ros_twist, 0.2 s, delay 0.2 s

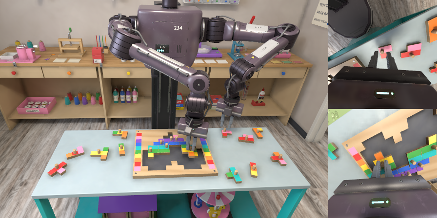R 485 71 60, 0 0 -100, -33 -94 0, 10. L 328 267 53, 1 0 -100, 51 86 0, 24. Base. Camera 1133 -95 651, -84 7 -53, 6 100 3

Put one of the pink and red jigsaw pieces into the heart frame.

right_twist: {linear: {x: 0.000, y: 0.000, z: 0.000}, angular: {x: 0.00, y: 0.00, z: 0.00}}
right_gripper: {position: 0.000}
left_twist: {linear: {x: 0.000, y: 0.000, z: 0.000}, angular: {x: 0.00, y: 0.00, z: 0.00}}
left_gripper: {position: 0.024}
cmd_vel: {linear: {x: 0.000, y: 0.000}, angular: {z: 0.00}}
